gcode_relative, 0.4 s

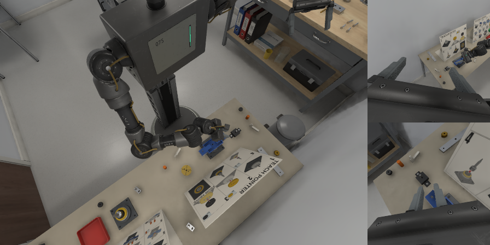R 465 54 944, 39 56 -74, 82 -57 0, 26. L 420 448 1351, 67 -52 -53, -70 -69 -20, 110. Base. Camera 579 -297 1837, -33 22 -92, 64 77 -4

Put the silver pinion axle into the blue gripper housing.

T1 G91 G1 X4.1 Y43.4 Z-17.2 A0.6 B-0.2 C-16.3 S25.7
